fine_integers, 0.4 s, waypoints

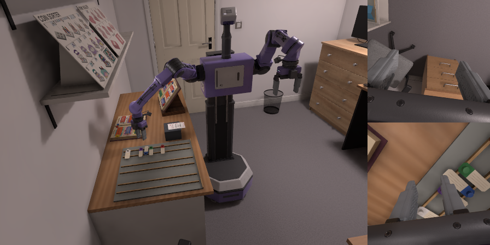R 303 -626 78, 0 0 -100, 66 75 0, 39. L 589 139 410, 0 0 -100, 0 100 0, 94. Base. Camera 1563 -453 884, -86 7 -51, 13 99 -8
30333,-62620,7773,-11080,-29389,49,3877,58888,13869,41023,3,-31416,-8,9400,0,0,0

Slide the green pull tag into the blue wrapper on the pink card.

33626,-58833,7654,-2782,-31285,-28,3877,58871,13860,41031,11,-31421,7,9400,0,0,-3
